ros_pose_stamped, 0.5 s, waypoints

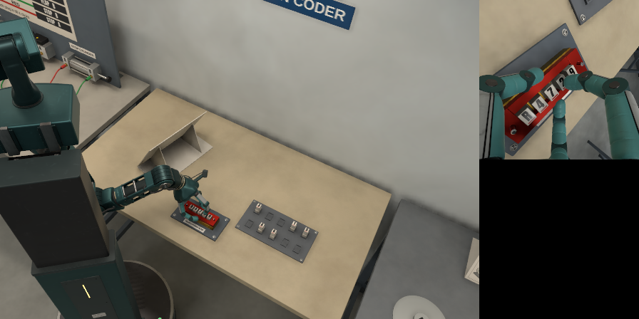R 38 -414 52, -41 -46 -79, -91 30 30, 36, tips 0 -31 152, 14 8 147, -28 16 151. Base. Camera -797 -278 1343, 62 -19 -76, -22 -97 7
pose: {position: {x: 0.0383, y: -0.4141, z: 0.0515}, orientation: {x: 0.590, y: -0.739, z: 0.056, w: 0.321}}
gripper: {position: 0.0360}
thumb: {thumb_x: 0.0000, thumb_y: -0.0311, thumb_z: 0.1518}
index: {index_x: 0.0138, index_y: 0.0079, index_z: 0.1465}
middle: {middle_x: -0.0276, middle_y: 0.0160, middle_z: 0.1513}
base: {forward: 0.0000, left: 0.0000, turn_left: 0.000}

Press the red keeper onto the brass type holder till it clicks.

pose: {position: {x: 0.0384, y: -0.4143, z: 0.0533}, orientation: {x: 0.591, y: -0.739, z: 0.055, w: 0.319}}
gripper: {position: 0.0211}
thumb: {thumb_x: 0.0000, thumb_y: -0.0248, thumb_z: 0.1499}
index: {index_x: 0.0136, index_y: 0.0080, index_z: 0.1464}
middle: {middle_x: -0.0200, middle_y: 0.0117, middle_z: 0.1492}
base: {forward: -0.0001, left: 0.0000, turn_left: 0.000}
